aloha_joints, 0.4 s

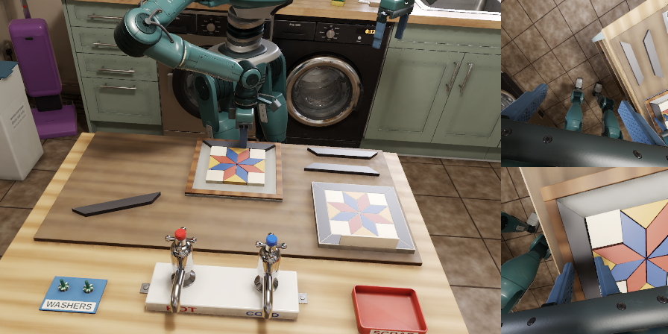R joints 59 69 -106 130 -131 65 28, 256 -260 849, 0 0 -100, 70 -72 0, 32. L joints 97 42 -89 111 97 -94 69, 416 148 1110, 0 0 -100, 0 -100 0, 110. Torso joints 489. Base. Camera 981 -984 1546, -54 57 -61, 69 72 5
[1.702, 0.732, -1.553, 1.937, 1.699, -1.634, 1.210, 1.00, 1.036, 1.198, -1.855, 2.269, -2.278, 1.143, 0.491, 0.29, 0.489, 0.000, 0.000, 0.000]

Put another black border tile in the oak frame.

[1.701, 0.732, -1.553, 1.936, 1.699, -1.634, 1.209, 1.00, 1.085, 1.069, -1.792, 2.223, -2.181, 1.228, 0.521, 0.33, 0.489, 0.000, 0.000, 0.000]
